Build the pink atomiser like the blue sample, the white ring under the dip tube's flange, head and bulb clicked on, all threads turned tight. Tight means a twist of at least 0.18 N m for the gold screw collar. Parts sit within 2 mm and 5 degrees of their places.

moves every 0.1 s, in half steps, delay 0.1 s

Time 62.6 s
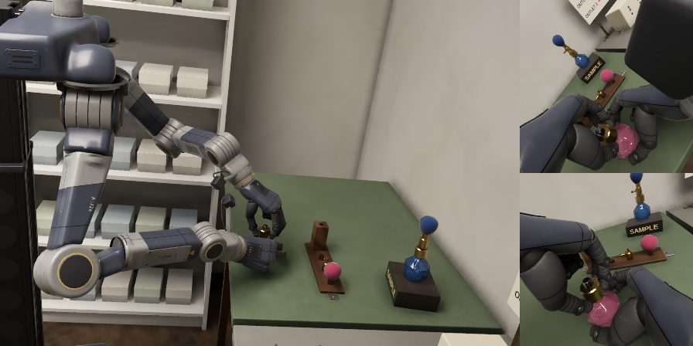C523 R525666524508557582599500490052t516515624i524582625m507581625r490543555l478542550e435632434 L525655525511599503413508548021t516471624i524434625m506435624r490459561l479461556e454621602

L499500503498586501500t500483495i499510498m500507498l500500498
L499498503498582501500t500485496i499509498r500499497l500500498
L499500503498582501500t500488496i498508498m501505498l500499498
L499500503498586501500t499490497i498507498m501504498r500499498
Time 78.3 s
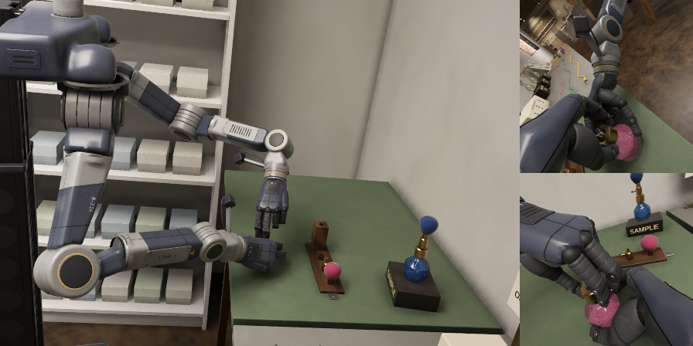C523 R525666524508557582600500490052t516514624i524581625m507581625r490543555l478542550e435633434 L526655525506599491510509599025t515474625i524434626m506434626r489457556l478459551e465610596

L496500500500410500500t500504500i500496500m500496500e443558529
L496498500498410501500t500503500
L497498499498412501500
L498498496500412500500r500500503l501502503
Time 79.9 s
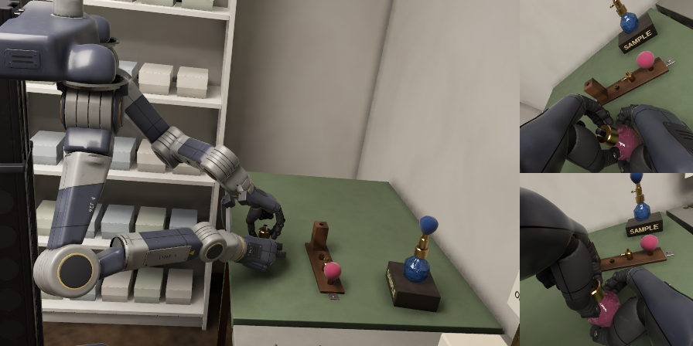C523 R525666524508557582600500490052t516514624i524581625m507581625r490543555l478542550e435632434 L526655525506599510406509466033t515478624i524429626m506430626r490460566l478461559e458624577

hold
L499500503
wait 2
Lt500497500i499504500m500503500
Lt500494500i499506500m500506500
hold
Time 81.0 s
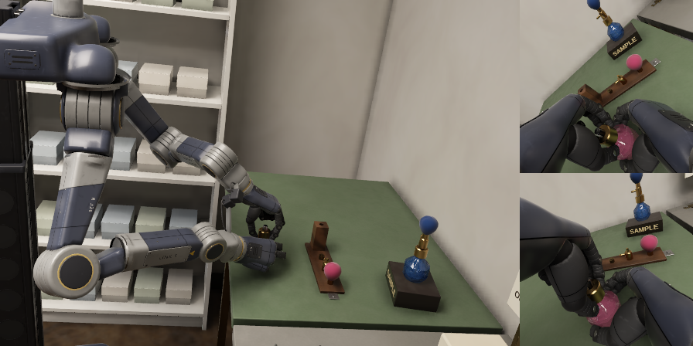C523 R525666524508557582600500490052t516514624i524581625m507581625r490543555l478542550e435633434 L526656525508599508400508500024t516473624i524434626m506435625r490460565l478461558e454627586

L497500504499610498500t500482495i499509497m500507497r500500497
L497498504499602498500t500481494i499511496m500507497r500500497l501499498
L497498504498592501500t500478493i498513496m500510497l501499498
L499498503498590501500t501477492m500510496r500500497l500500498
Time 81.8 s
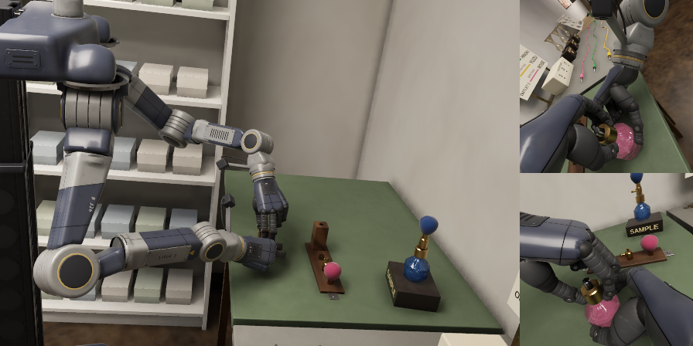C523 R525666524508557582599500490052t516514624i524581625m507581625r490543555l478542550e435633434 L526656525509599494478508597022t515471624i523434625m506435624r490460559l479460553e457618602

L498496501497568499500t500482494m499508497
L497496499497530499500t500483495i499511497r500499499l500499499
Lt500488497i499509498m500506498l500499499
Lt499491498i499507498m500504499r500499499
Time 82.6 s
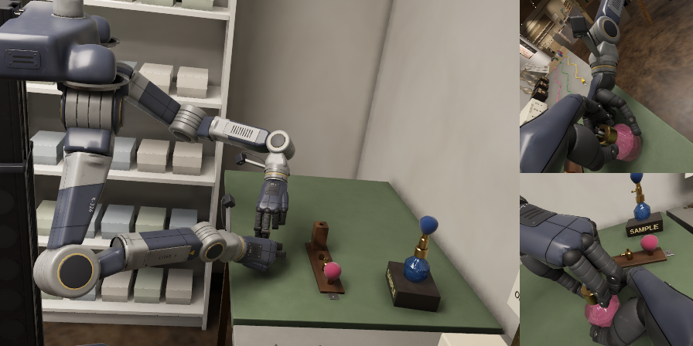C523 R525666524508557582600500490052t516514624i524581625m507581625r490543555l478542550e435633434 L526656525506599490517509598024t514473624i524434625m506435625r490457556l478458551e466610595

Lt500488497i499508498m500505498
L498496501
Rt499532492i499484498
hold
Lt500493498i499505499m500503499
L498496501500500500500t500498500i500501500m500501500
L496496502500486500500t500501500i500499500m500499500
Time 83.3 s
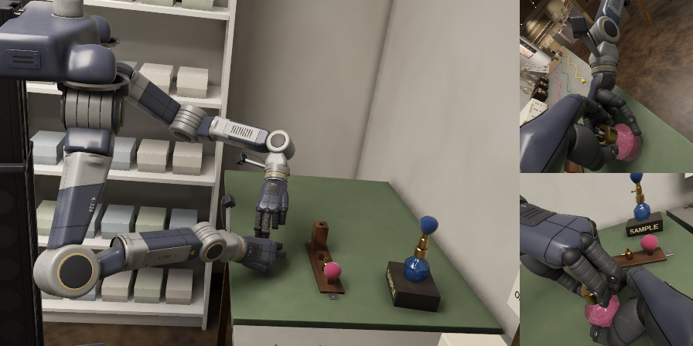C523 R525666524508557582599500490052t516514624i525581625m507581625r490543555l478542550e435633434 L526656525506599490517509598023t514473624i524435625m506435625r489457555l478458551e466610595

L496498502502448499500t500502500i500498500m500497500e470526539
L495500503502418499500t500503500i500496500m500496500e446552541
L494500501500408500500t500503500
L497498499498408501500
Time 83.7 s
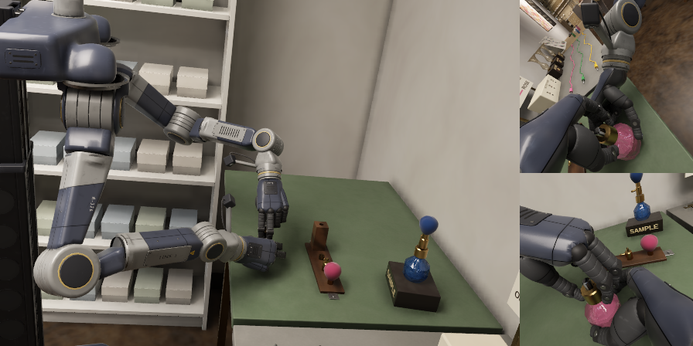C523 R525666524508557582600500490052t516514624i525581625m507581625r490543555l478542550e435632434 L526656525509599494483508598028t514475624i524432626m506432625r489457555l478458551e459616601

L498498496497410499500i500499500
L498500496499410498500t501500500m500499500r500501502l500501501
L498500496500408500500r500502506l501502505
L499500498500402500500r500502504l500502504
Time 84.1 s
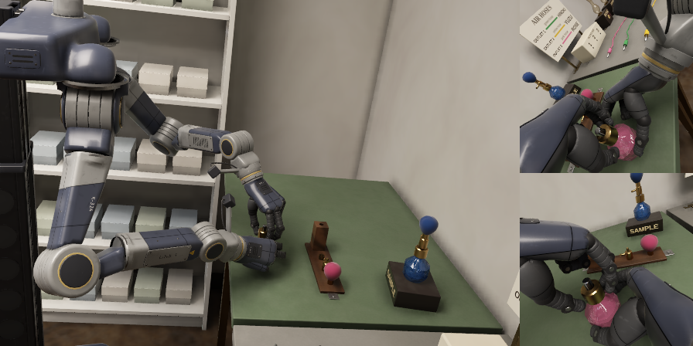C523 R525666524508557582600500490052t515515624i525581625m507581625r490543555l478542550e435632434 L525656525511599500424509565032t514477624i524430626m506430625r490457556l478458551e451625600

Rt501532493m499484497 L500500500503396501500r500502507l501502506
L500502500503392501500
L500500500502398499500r500501505l501501504
L497500499502436499500m501500500
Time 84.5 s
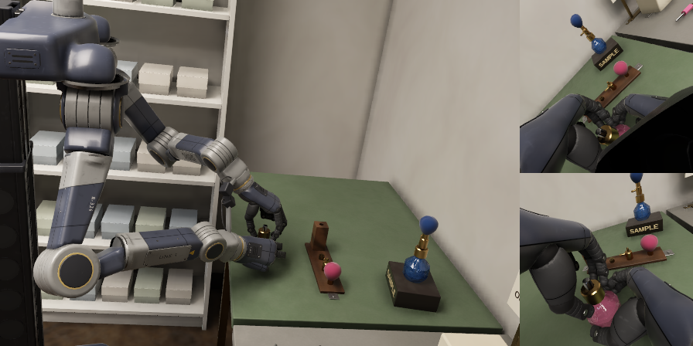C523 R525666524508557582600500490052t516514624i525581625m506581625r490543555l478542550e435632434 L526655525508599507402509484033t515477624i524430626m506429625r490460564l478461558e455626579

hold
L495500504503496501500
hold
hold
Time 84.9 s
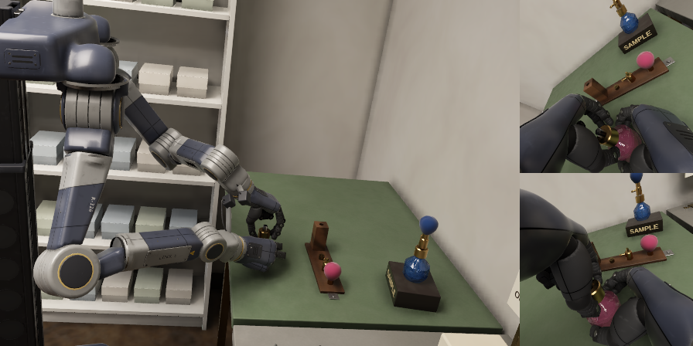C523 R525666524508557582600500490052t516514624i525581625m506581625r490543555l478542550e435632434 L526655525507599509406509466033t515477624i524430626m507429625r490460566l479461559e456625576

hold
hold
L498500501
L498502501
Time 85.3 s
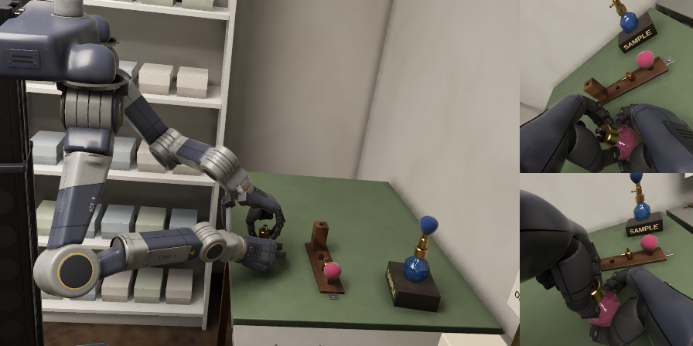C523 R525666524508557582600500490052t516514624i525581625m506581625r490543555l478542550e435632434 L526656525506599510406509466033t515477624i524430626m507429625r490460566l479461559e456625576

hold
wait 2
Lt500495500i500506500m500505500
L499498503
Lt500495500m500505500
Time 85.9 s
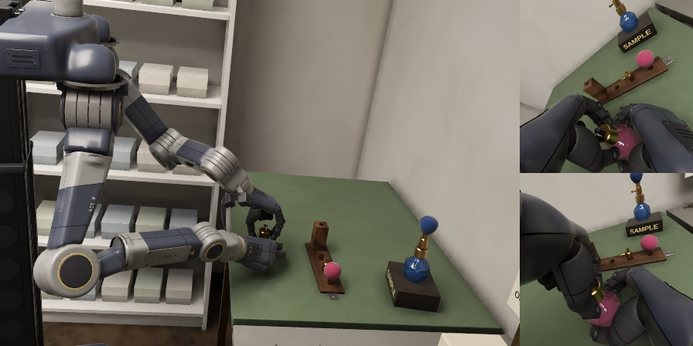C523 R525666524508557582600500490052t516514624i525581625m506581625r490543555l478542550e435632434 L526656525506599510406509466028t515475624i524432626m507432625r490460566l479461559e456625576

L498498501500508500500t500495499i499503499m499502499
L498500501500548500500t502483495i498508497m499506497r500499498l500499498e487512548
L497500504500588500500t503474491i498513495m499510495r500500497l501500497
L496498506500604500500t502478492i499511496m500509496l501499497
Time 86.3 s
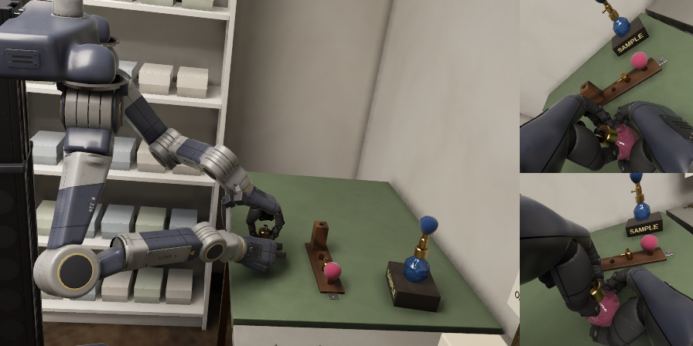C523 R525666524508557582600500490052t516514624i525581625m506581625r490543555l478542550e435633434 L526656524508599509401509490023t516473624i523435625m506435624r490460565l478461558e453627585

L498498505500606500500t500477493i499513497m500509497r500500497l501499497e478502579
L499498503498600501500t499478493i498514496m500510497r500500497
L499498503498594501500l500500498
L497498504498592501500t499481494i498511497m500508497r500499497l500500498
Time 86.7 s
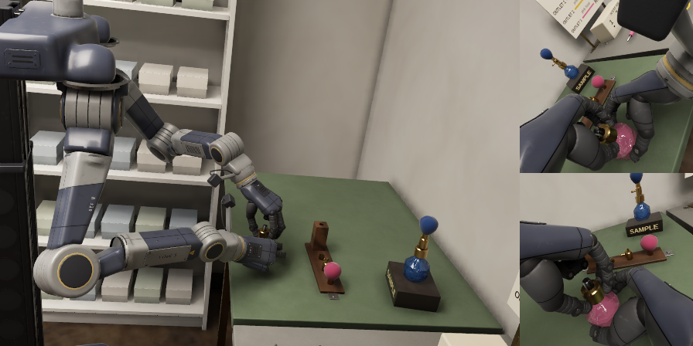C523 R525666524508557582599500490052t516514624i524581625m506581625r490543555l478542550e435633434 L526656525511599501422508562021t516472624i524435625m506435625r490460561l479460555e451625600

L498500505498590501500t500484496i498509498m500506498l500500498
L500500504498590501500t499488497i499507498m500505498r500499497l500499498
L499500503498592501500t499490497i499507498m500504498l500499498
L501500502498594501500t499493498i499506498m500503499r500499498
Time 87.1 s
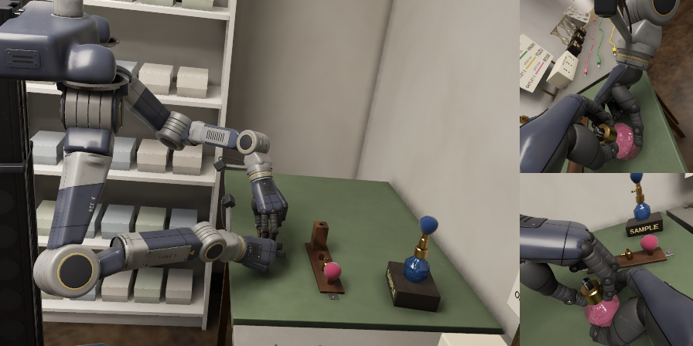C523 R525666524508557582599500490052t516514624i525581625m506581625r490543555l478542550e435633434 L526656525509599495470508595022t515472624i524434626m506435625r490459558l479460553e457619602

L500498500497568499500l500499499
L498496501497530499500t499491498i499507498m500505499
Lt499485496i499509498m500506498r500499499
Lt499487496i499507498m500505498
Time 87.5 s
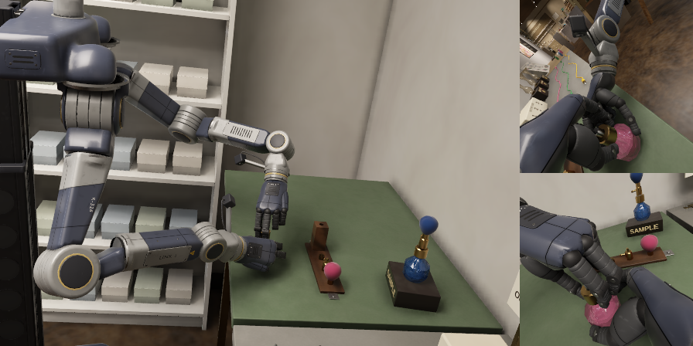C523 R525666524508557582599500490052t516514624i525581625m506581625r490543555l478542550e435633434 L526656525506599489518509598023t515473624i524435625m506435625r490458557l478458551e465611594

Lt499490498m500504499
Lt500491498i499506499
hold
L498496501t500491498i499505499
L498496501t500492498m501503499
L498496501t500494499
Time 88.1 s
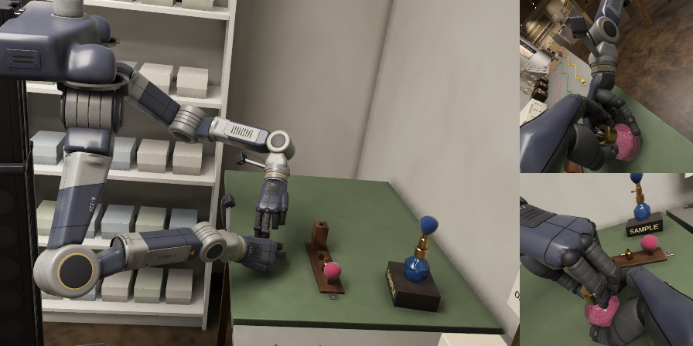C523 R525666524508557582599500490052t516514624i525581625m506581625r490543555l478542550e435633434 L526656525506599490518509598023t514473624i524435626m506435625r490457556l478458551e465611594

Li499504499m500502499
Lt499495499m500502499r500500501l501500501
Lt500496499i499502499m500501499l500500501
L498496501500498500500t500499500i500501500m500501500r499500500l500500501
L498498501500486500500t500501500i500499500m500499500r500500499l500500499
L496500502502450499500t500502500i500498500m500498500l500500499
L495500503502416499500t500503500i500496500m500496500e444556540
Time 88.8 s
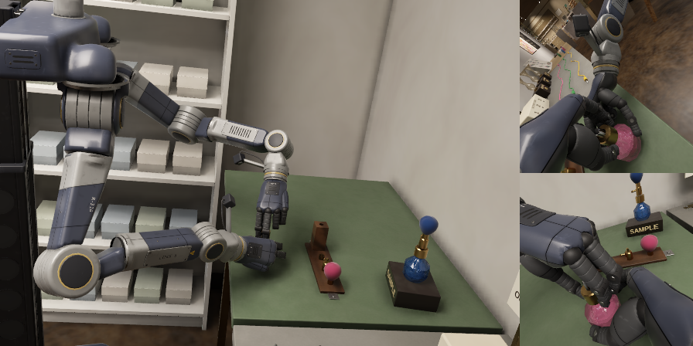C523 R525666524508557582600500490052t516514624i525581625m506581625r490543555l478542550e435633434 L526656525506599491508509599026t514474625i524433626m506433625r490457556l478458551e465612595

L496498500500406500500t500504500i500496500m500496500
L497498499498410501500t500503500
L496500497500412500500t500501500i500497500r500500501l500500501e464542488
L498500496500410500500i500499500r500500503l501501504
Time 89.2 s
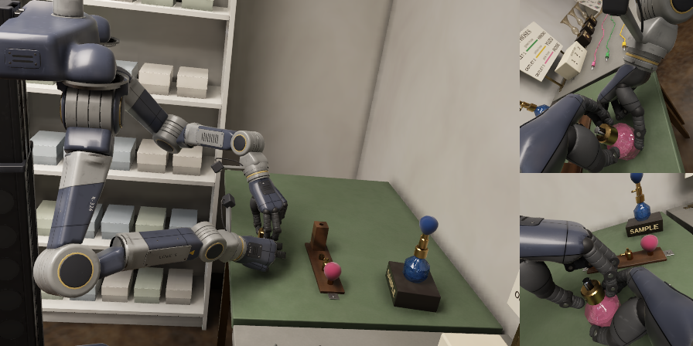C523 R525666524508557582600500490052t516514624i525581625m506581625r490543555l478542550e435632434 L526656525510599497443508582034t514478625i524429626m506429625r490458556l478458551e453622601

L498498496499408498500r500501504l501501503
L499500498502402499500r500502507l501502505
L499502498503396501500t501500500l500500503
L499502498502392499500i500501500r500500503l500500503e534482418
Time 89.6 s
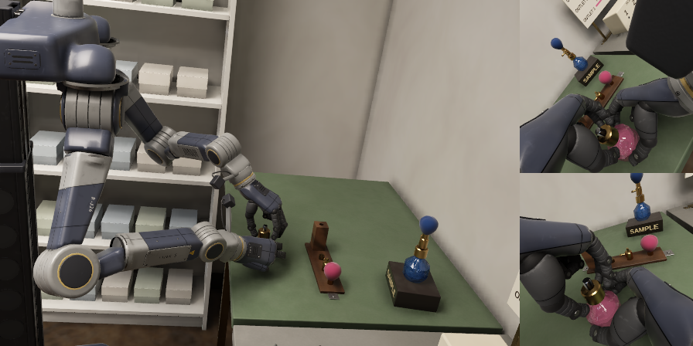C523 R525666524508557582600500490052t516514624i525581625m506581625r490543555l478542550e435633434 L526656525510599504403509524034t514478625i524428626m506429625r490459562l478460555e450629592

L497500499502398499500i500501499r500500502l500500502
L498498501502436499500r500500502
L496498502503476501500
L497500504l500500501
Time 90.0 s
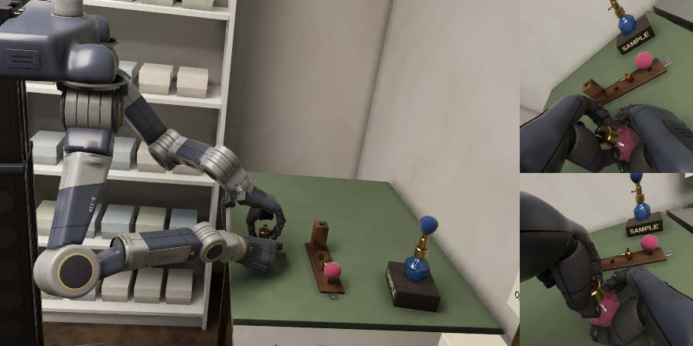C523 R525666524508557582600500490052t516514624i525581625m506581625r490543555l478542550e435632434 L526655525507599509406509467034t515478625i524429625m506429625r490460565l478460558e456625577

hold
Lt500495500i500503500m500504500l501501501
Lt500494500i500504500m500505500
L498500501500502500500m500505500
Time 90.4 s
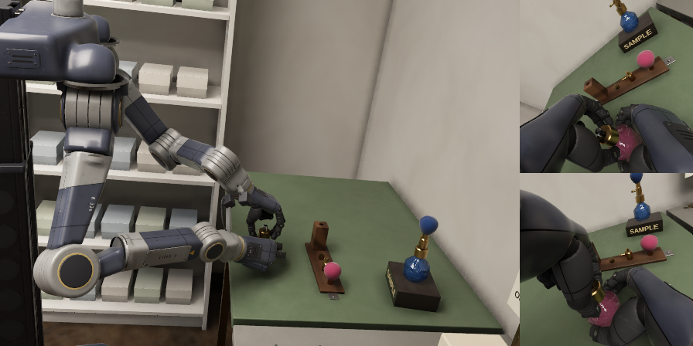C523 R525666524508557582600500490052t516514624i525581625m506581625r490543555l478542550e435632434 L526656525506599510406509466028t515475625i524432625m506432625r490460566l479461559e456625576

Lt500500499i500504501m500504500
L499498503500506500500t500496499i499500500m500501499
L499500503500538500500t501491498i499502499m500502499r500500499l500500499
Rt500532491i497483497 L496500502500574500500t501486497i499503498m500504498r500500497l500500497
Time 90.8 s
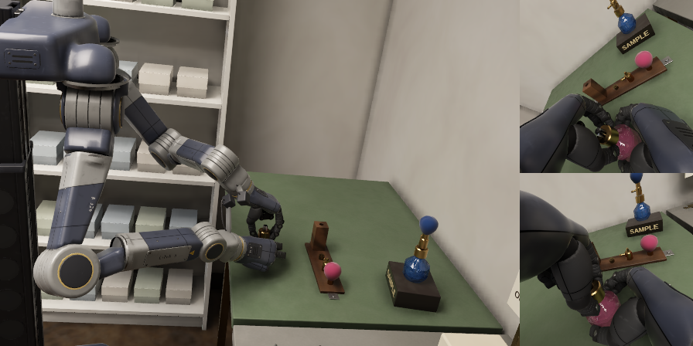C523 R525666524508557582600500490052t516514624i525581625m506581625r490543555l478542550e435632434 L526656525507599509403509479025t515474624i523434625m506435625r490460566l479461559e455626579

L495498504500588500500t501486497i500504499l501500497e470520576
L497498504500592500500t500487497i500505499m500506498r500500497
L499498503500592500500t499488497r500500497l501499498
L499500503497592499500l500500498
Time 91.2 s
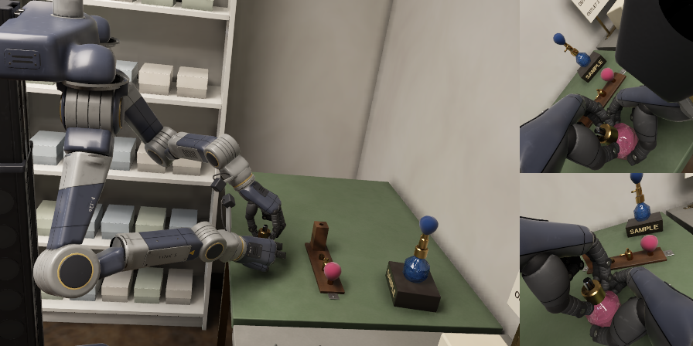C523 R525666524508557582599500490052t516514624i524581625m506581625r490543555l478542550e435633434 L526656525511599504411508544023t517472624i524434625m507435625r490460562l480461556e450629594

L497500504498590501500r500500497l500500498
L497500504498588501500i499505499r500500497l500500498
L499500503498582501500
L499500503498576501500t498489497r499499497l500499498
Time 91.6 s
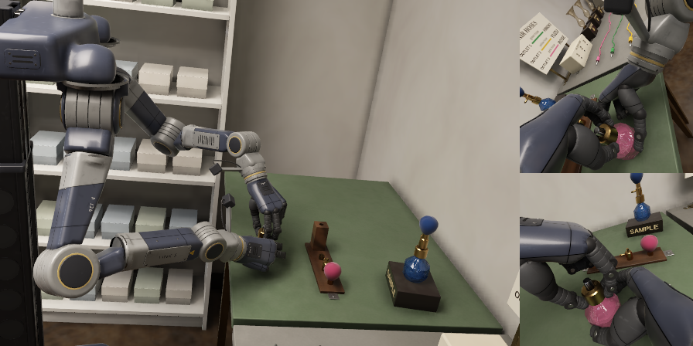C523 R525666524508557582599500490052t516514624i524581625m506581625r490543555l478542550e435633434 L526656525511599497450508586023t517471624i524433625m506434625r491460559l479461554e452624600

L499500503498572501500
L498500501498568501500
L498498501498560501500t495490497i499507498r500499499l500499499
L498498501499550498500
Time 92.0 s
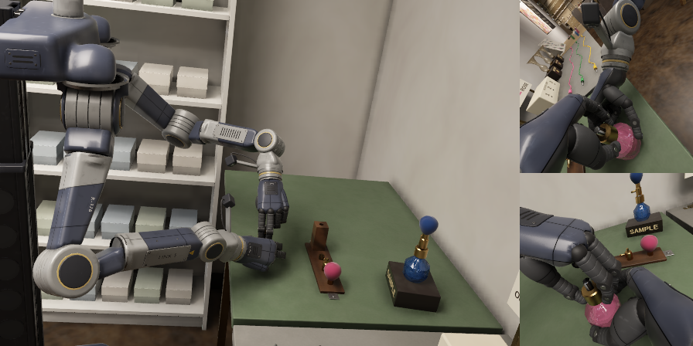C523 R525666524509557582599500490052t516514624i524581625m506581625r490543555l478542550e435633434 L526656525507599491499509600022t519471624i524433625m506434625r490459557l479460552e460616598

L498498501499530498500t492490497r500498499l500499499e524472484
hold
hold
hold
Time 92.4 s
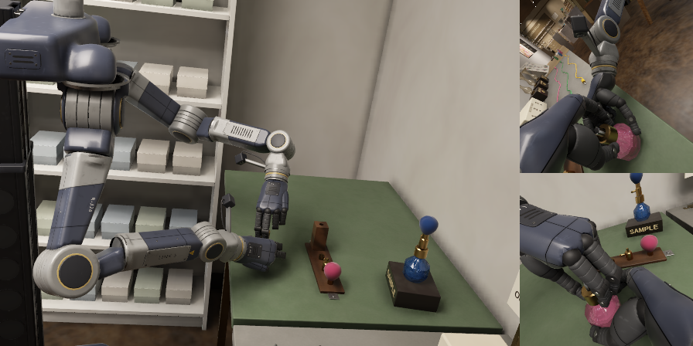C523 R525666524509557582599500490052t516514624i524581625m506581625r490543555l478542550e434633434 L526656525506599490517509598022t516472624i523434625m506435625r490457556l478459551e465611594

Lt498495499i500503499m500503499
L498498501500496500500t501500500i500501500m500501500
L498500501500468500500t501501500i500498500m500498500
L496500502500440500500t500502500i500497500m500497500
L496498502500426500500t500503500i500496500m500496500
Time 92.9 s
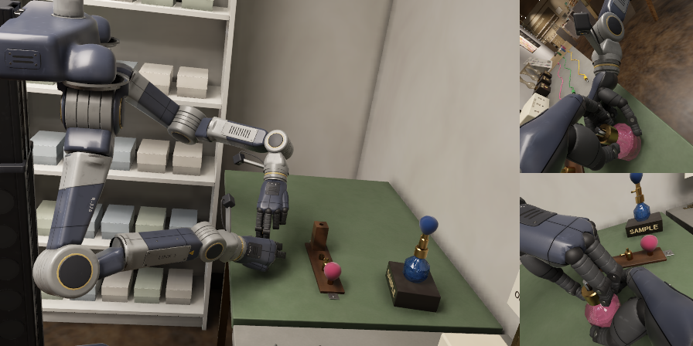C523 R525666524509557582599500490052t516514624i524581625m506581625r490543555l478542550e435633434 L526656525506599491506509599025t517473624i524433625m506434625r490457556l478459551e463613596

L497498499499424498500
L497498499499424498500i500499500
L497498499500430500500t499501500m500499500r500502503l500501504
L499498498500456500500t499501500m500499500r500503504l500501503
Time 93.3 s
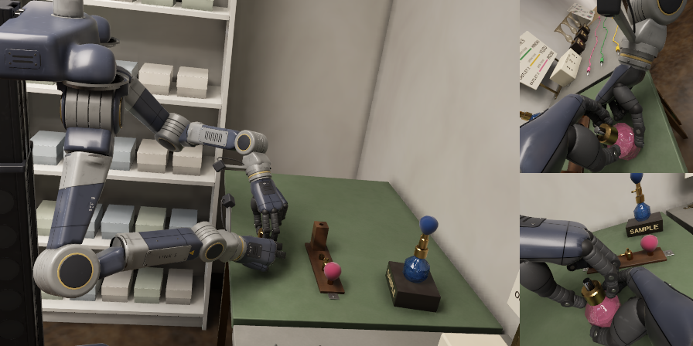C523 R525666524508557582600500490052t516514624i524581625m506581625r490543555l478542550e435632434 L526656525511599496446509584031t517476624i524429625m506430625r490457556l478459551e452623602

L499498498r500502506l501502506
Lt499501500l500500503
Ll500500503
Lr500500502l500500502
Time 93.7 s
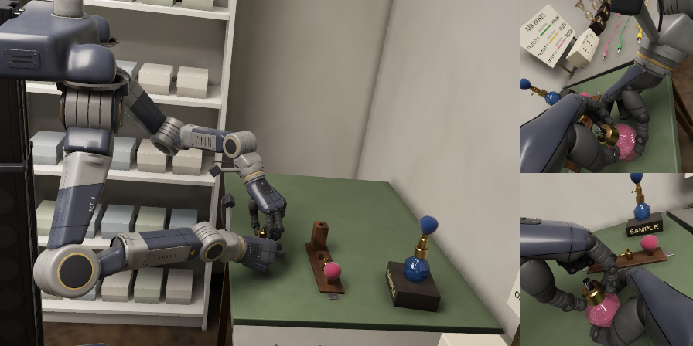C523 R525666524508557582600500490052t516514624i524581625m506581625r490543555l478542550e435632434 L526656525511599498436509576032t516477624i524429625m506430625r490460562l478460557e452624601

Lr500500502
L496502502r500500502
Lr500500502l501500501
Lr500500502
L498500501
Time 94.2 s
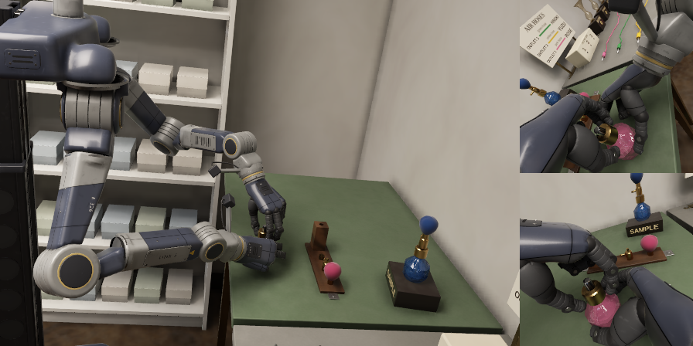C523 R525666524508557582600500490052t516514624i524581625m506581625r490543555l478542550e435632434 L526656525511599498436509577033t515477624i524429625m506430625r490460566l479460559e452624601

Ll500500501
hold
Rt499532492 Lt500495500i500504500m500505500
hold
Li500504500m500505500
Lt499496500m500505500
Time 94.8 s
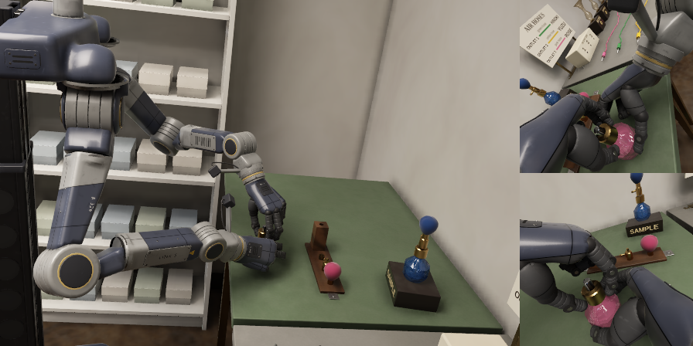C523 R525666524508557582600500490052t515514624i524581625m506581625r490543555l478542550e435632434 L526656525511599498436509577026t516474625i524432625m506433626r490460566l479461560e452624601

Lt500488497i499505499m500506498r500500499l500500499
Lt502476492i498511497m500511495r500500497l500500497
Lt504466486i498517495m499516492l501500497
Lr500500497
L497498499500514500500t504467486i498518494m499517493r500500497l501499498
